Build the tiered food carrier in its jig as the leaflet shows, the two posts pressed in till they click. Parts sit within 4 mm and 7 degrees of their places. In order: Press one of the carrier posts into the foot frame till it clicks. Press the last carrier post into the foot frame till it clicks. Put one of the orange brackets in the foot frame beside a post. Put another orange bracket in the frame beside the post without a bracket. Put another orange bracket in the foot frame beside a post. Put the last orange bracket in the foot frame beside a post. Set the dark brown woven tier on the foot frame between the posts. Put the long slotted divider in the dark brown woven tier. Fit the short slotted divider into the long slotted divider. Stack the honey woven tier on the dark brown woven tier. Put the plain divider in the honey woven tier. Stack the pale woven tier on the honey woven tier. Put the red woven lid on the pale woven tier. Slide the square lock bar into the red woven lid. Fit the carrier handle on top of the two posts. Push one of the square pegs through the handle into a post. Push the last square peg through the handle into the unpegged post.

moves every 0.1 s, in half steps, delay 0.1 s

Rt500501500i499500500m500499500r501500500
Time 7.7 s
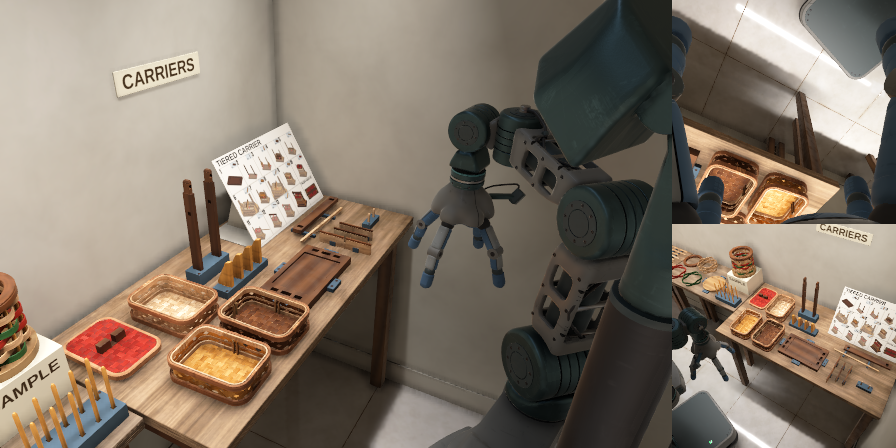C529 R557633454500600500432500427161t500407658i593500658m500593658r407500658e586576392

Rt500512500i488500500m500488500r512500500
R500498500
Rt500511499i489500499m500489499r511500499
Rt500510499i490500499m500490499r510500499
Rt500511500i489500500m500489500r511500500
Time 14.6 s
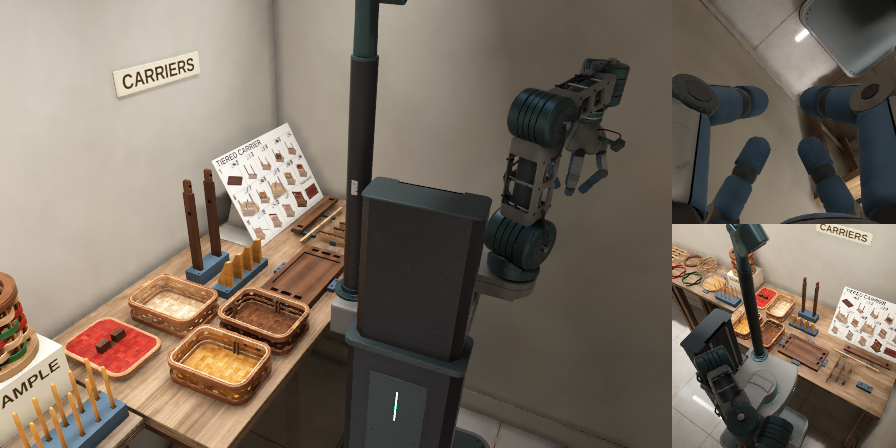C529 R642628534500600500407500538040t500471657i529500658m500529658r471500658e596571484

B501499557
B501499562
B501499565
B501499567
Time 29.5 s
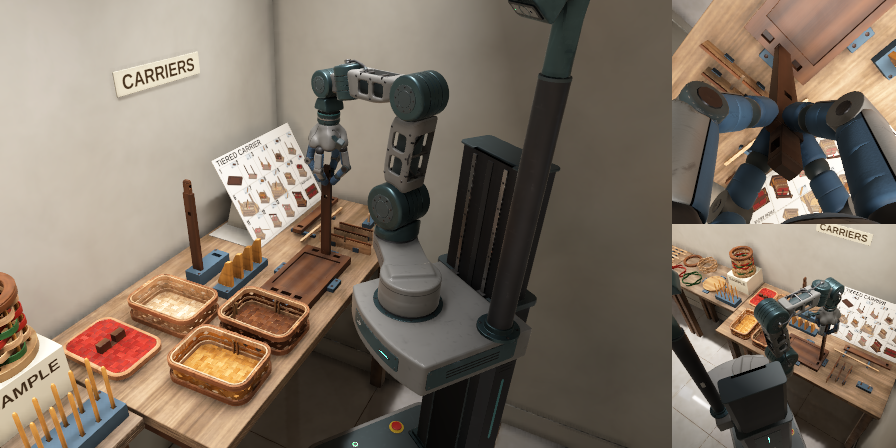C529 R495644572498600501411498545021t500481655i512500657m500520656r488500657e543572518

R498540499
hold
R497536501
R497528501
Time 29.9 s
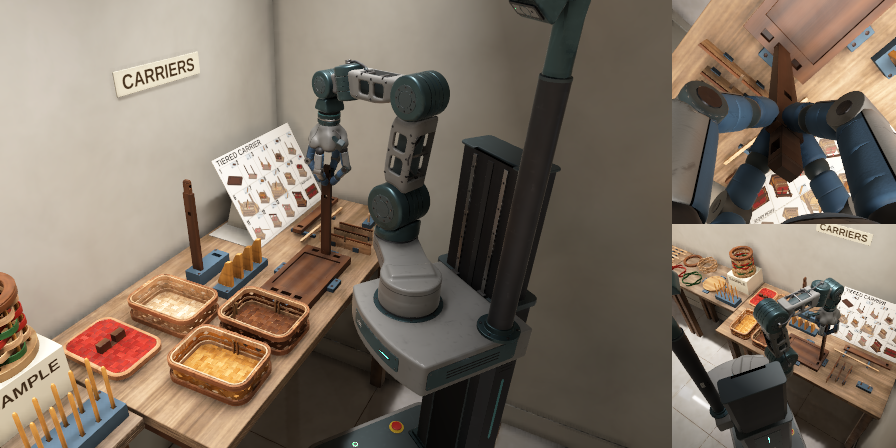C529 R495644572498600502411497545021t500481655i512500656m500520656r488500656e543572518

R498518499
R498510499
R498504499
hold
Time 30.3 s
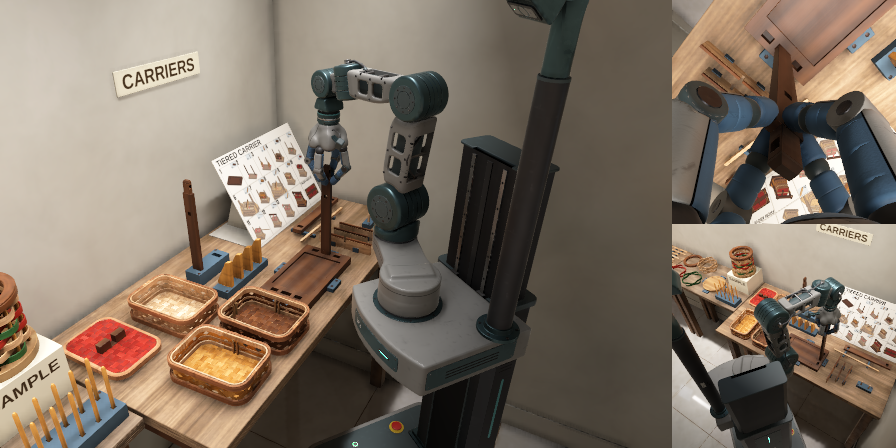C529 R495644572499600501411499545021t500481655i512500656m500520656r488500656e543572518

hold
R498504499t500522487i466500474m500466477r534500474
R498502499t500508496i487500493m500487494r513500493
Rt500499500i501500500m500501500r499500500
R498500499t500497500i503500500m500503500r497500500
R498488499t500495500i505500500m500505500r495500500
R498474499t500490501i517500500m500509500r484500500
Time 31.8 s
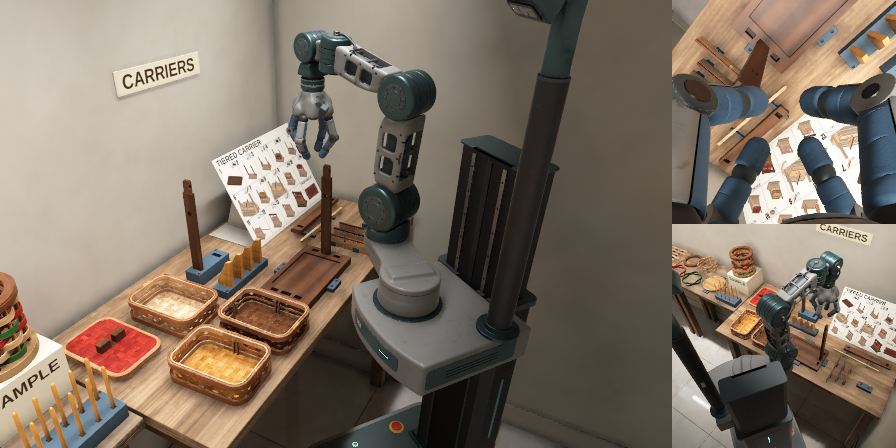C529 R482620566499600500411499545040t500471657i529500657m500529657r470500657e535571519

R395480461
R394486463e421502516
R391492464e417506516
R391494466500500500500
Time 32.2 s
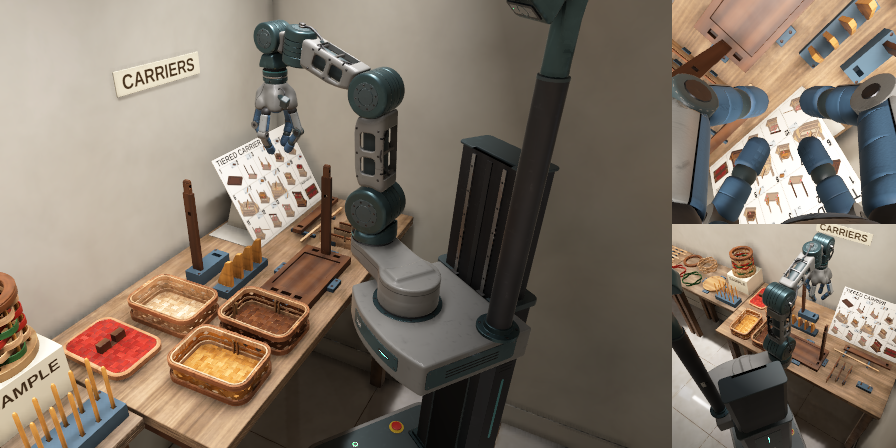C529 R460615559500600500411500546040t500471657i529500657m500529658r470500657e519572522

R391498466
R393502466
R392506468
R394512469
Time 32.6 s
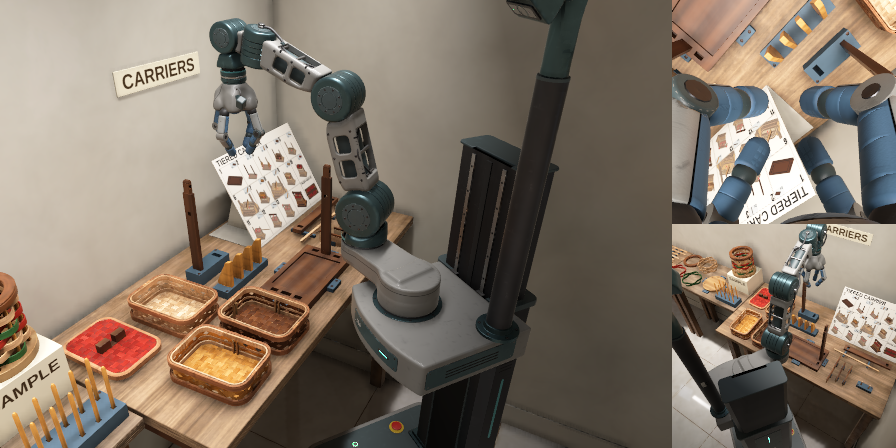C529 R437614552501600500411501546040t500471657i529500657m500529658r470500657e498575524

R393524471
R398534473
R418544478
R443552482
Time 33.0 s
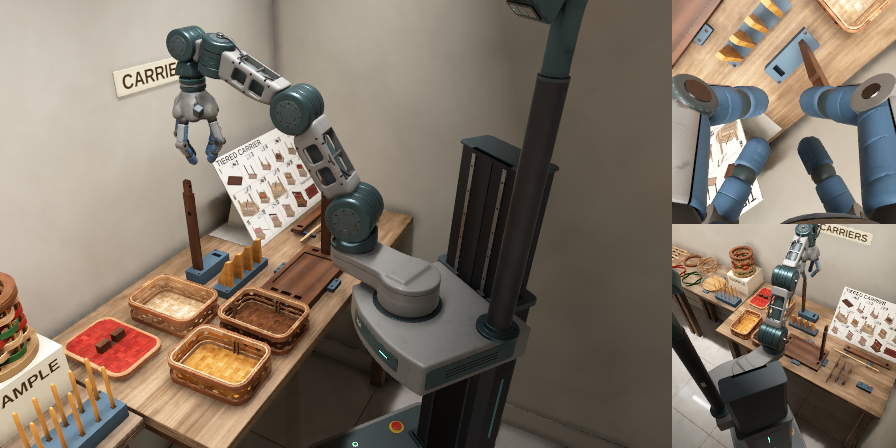C529 R415619546501600500411501546040t500471657i529500657m500529658r470500657e476583523

R473564493
R492574499e523494508
R501574503e529494515
R502566501e521504522
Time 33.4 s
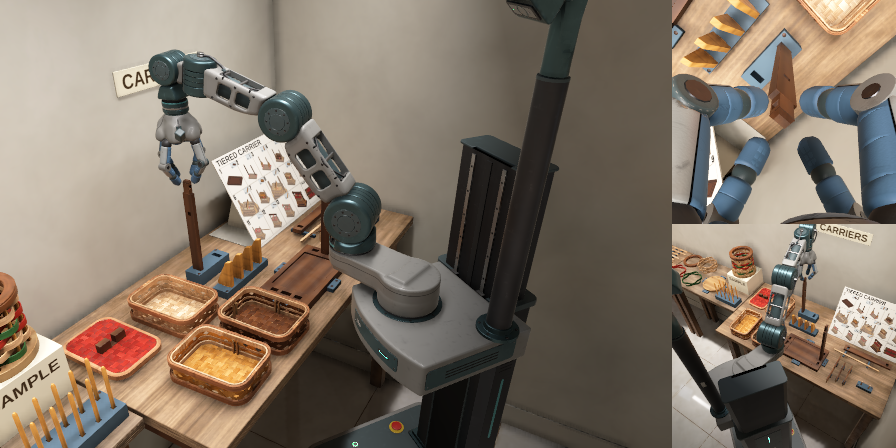C529 R407632543501600500411501546040t500471657i529500657m500529658r470500657e473585522

R500550500e510514533
R502534501e508522532
R504518502e508512517
hold
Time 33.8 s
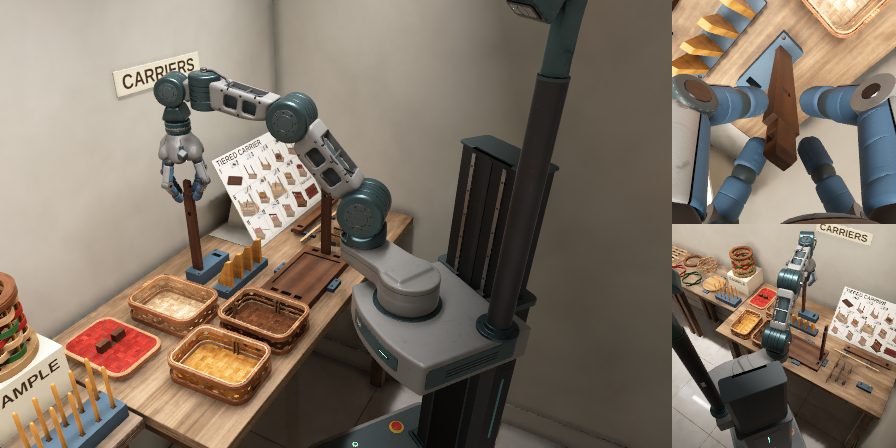C529 R407643544501600501411500546040t500471657i529500657m500529658r470500657e476589528

hold
R500502500
hold
hold
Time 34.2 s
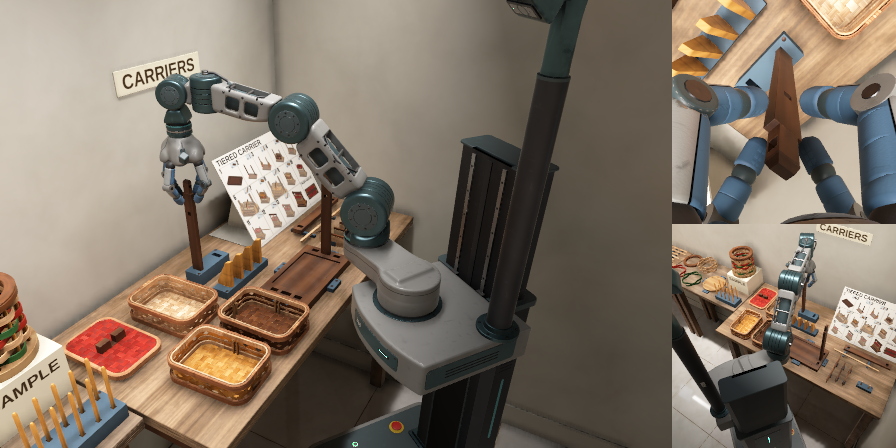C529 R407644543500600500411500546040t500471657i529500657m500529658r470500657e476588529

R502498501t500505500i496500500m500494500r504500500
R502500501500502500500
R502500501t500505500i496500500r504500500
Rt500505500i496500500m500494500r504500500
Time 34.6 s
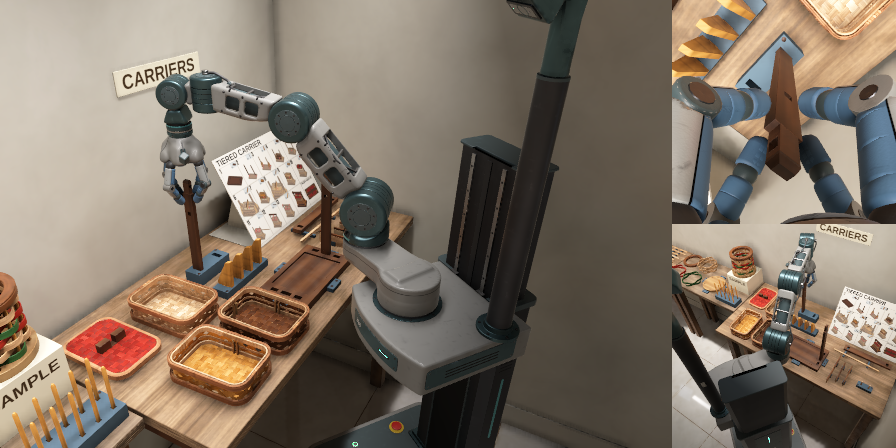C529 R407644543500600500411500546033t500474657i527500657m500526658r473500657e477588529

R500500500500498500500t500505500i496500500m500494500r504500500
Rt500505500i496500500m500494500r504500500
Rt500500499i496500500m500499499r504500500
Rt500499499i496500500m500500499r504500500
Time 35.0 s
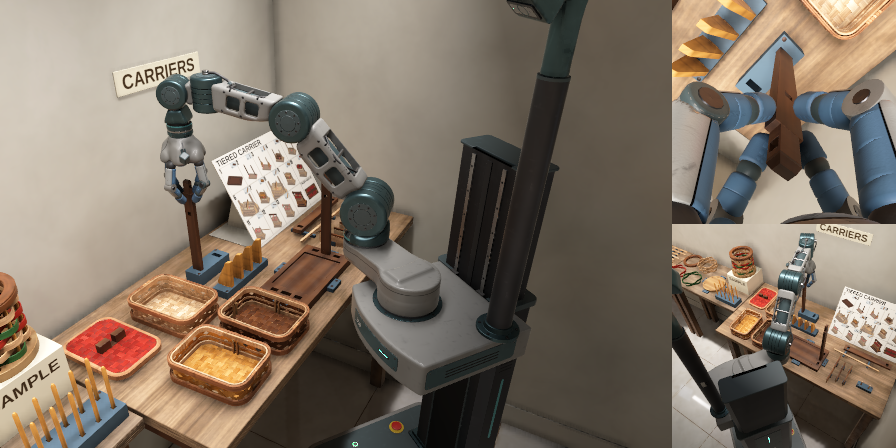C529 R407644543500600500411500546025t500478658i523500657m500522659r477500657e477588529

Ri496500500r504500500
Ri496500500r504500500
Ri496500500r504500500
Ri496500500r504500500
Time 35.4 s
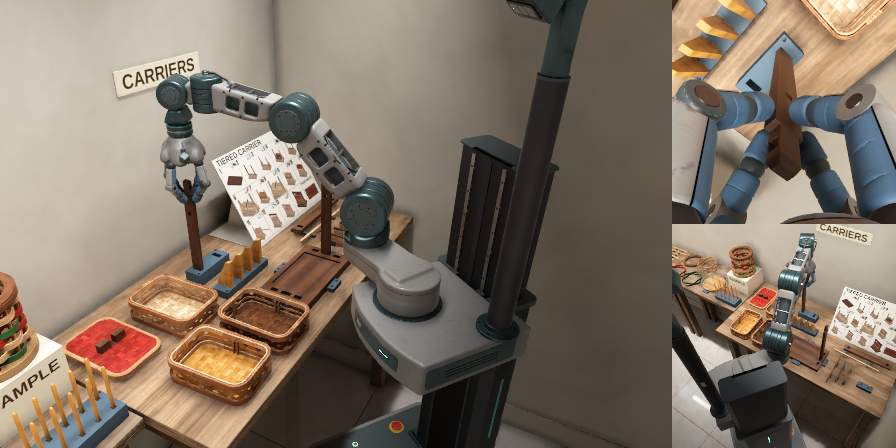C529 R407644543500600500411500546027t500477657i518500657m500522658r481500657e477588529

Ri495500500r504500500
R500496500i495500500r504500500
R500488500i495500500r504500500
R500476500t500505498i492500496m500490496r508500496
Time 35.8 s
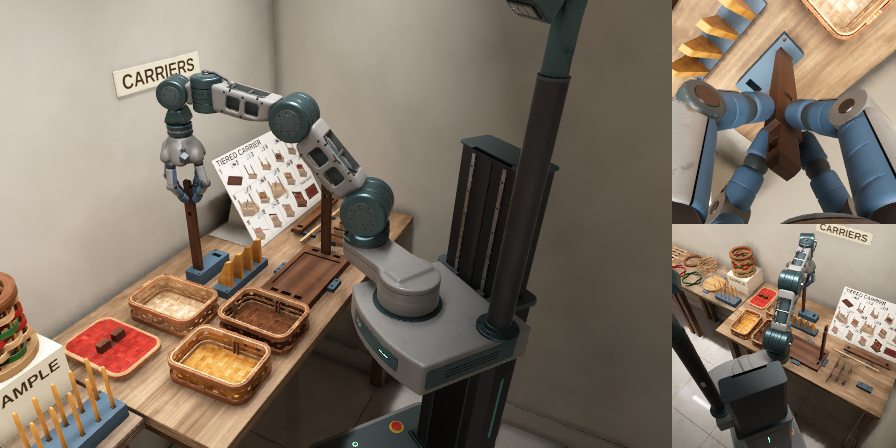C529 R407644544500600500411500546027t500477657i514500658m500523658r485500658e477588529

R500460500t500517491i474500483m500472484r526500483e490474463
R500446500t500528483i461500467m500459470r540500467e485478454
R498436495t500530481i458500462m500456465r543500462e479492467
R502434496m500457466r542500463
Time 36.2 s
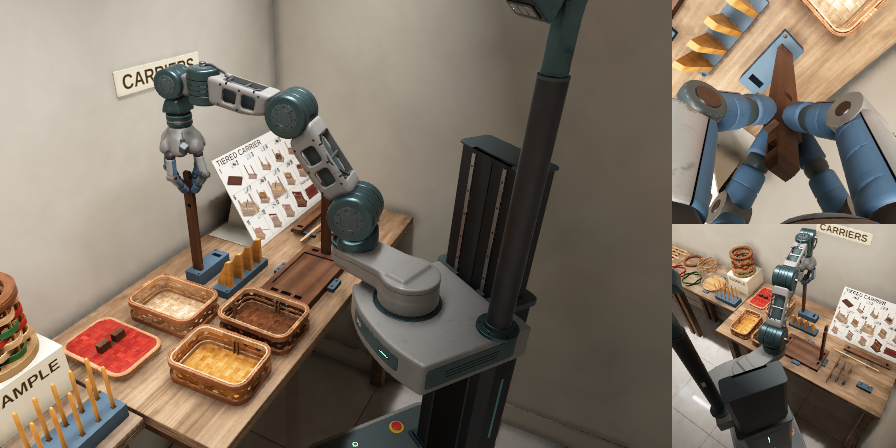C529 R407637544500600500411500546022t500479656i512500657m500520657r487500657e475583521

R521438496t500528482
R542444488
R562450477
R577460473
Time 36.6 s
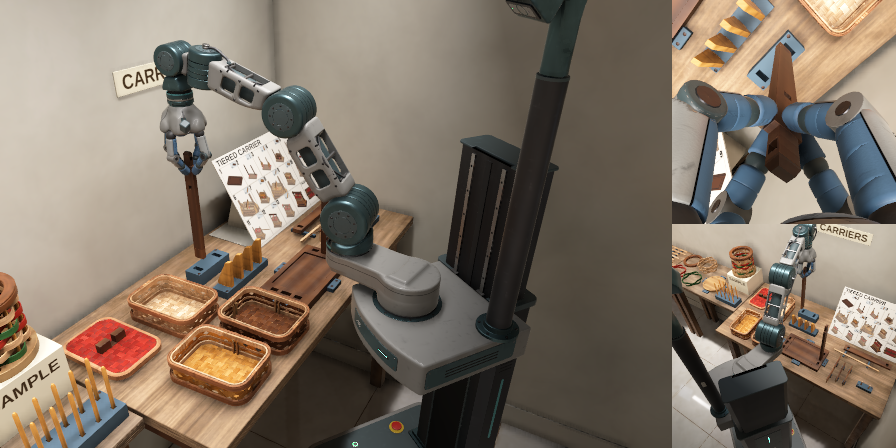C529 R411624542500600500411500546021t500480656i511500657m500519657r488500657e476581519

R588472468
R596484465
R598500464
R600514465
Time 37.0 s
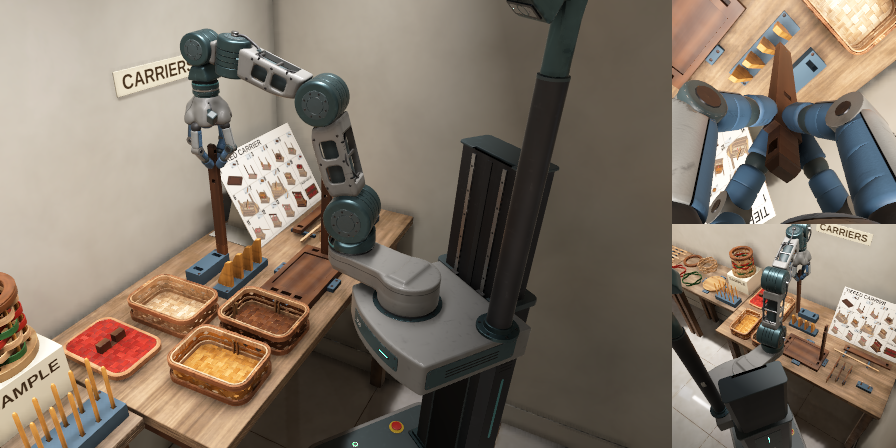C529 R429617535499600500411499546021t500480656i511500657m500519657r488500657e495573514

R600528465
R599538469
R593544473
R582546477e579516478
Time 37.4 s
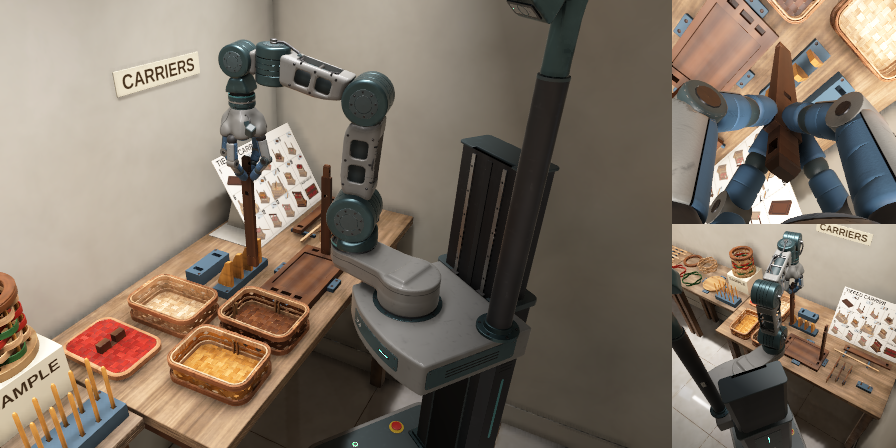C529 R450623528499600500411499546021t500480656i511500657m500519657r488500657e519572509

R557536485e543518451
R535524489e506516422
R522518490e486514411
R521516492e496512439
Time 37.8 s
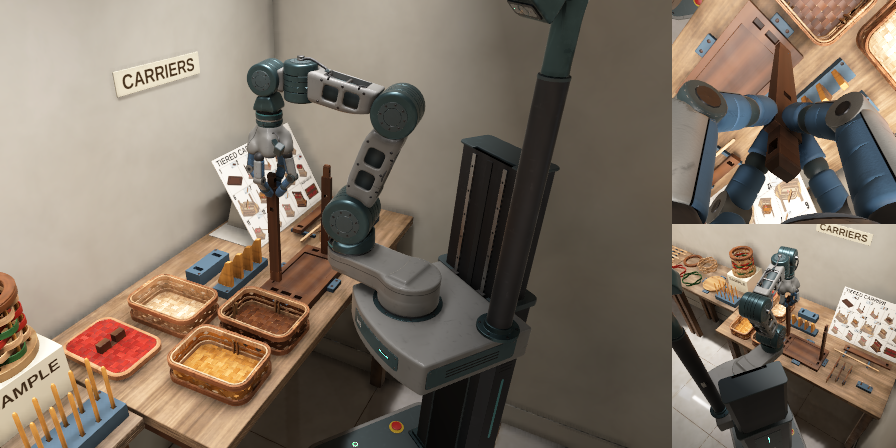C529 R463631524500600500411499546021t500480656i511500657m500519657r488500657e530575498

R525516493e515512476
R524516495e520510489
R519512495e514508489
R510506498e505504493
